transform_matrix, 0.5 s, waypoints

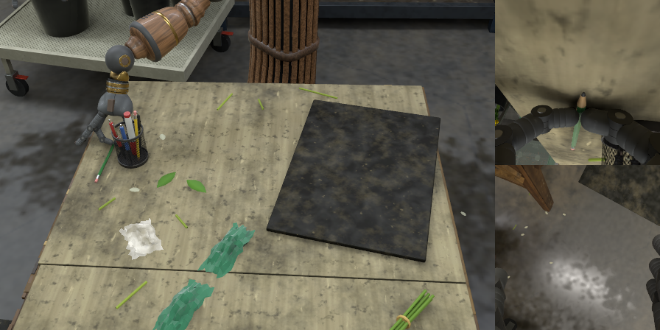R 691 -250 1080, 19 30 -93, 95 -31 9, 126, tips 0 -75 145, 23 74 147, 0 74 147, -23 74 147. L 794 299 885, 44 26 -86, -66 75 -11, 1, tips 0 12 129, 23 -90 139, 0 -6 131, -23 -87 141. Camera 1286 1513 1927, -46 -58 -67, -76 65 -4
right matrix: 0.262 0.947 0.187 0.691 0.901 -0.309 0.304 -0.250 0.346 0.089 -0.934 1.080; gripper: 0.126; thumb: 0.000 -0.075 0.145; index: 0.023 0.074 0.147; middle: 0.000 0.074 0.147; ring: -0.023 0.074 0.147
left matrix: -0.614 -0.657 0.438 0.794 -0.614 0.746 0.259 0.299 -0.497 -0.110 -0.861 0.885; gripper: 0.001; thumb: 0.000 0.012 0.129; index: 0.023 -0.090 0.139; middle: 0.000 -0.006 0.131; ring: -0.023 -0.087 0.141

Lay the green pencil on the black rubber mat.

right matrix: 0.262 0.947 0.187 0.692 0.901 -0.309 0.305 -0.251 0.346 0.088 -0.934 1.079
left matrix: -0.614 -0.656 0.438 0.795 -0.613 0.746 0.259 0.297 -0.497 -0.110 -0.861 0.888; gripper: 0.000; thumb: 0.000 0.009 0.127; index: 0.023 -0.085 0.142; middle: 0.000 0.000 0.128; ring: -0.023 -0.091 0.139
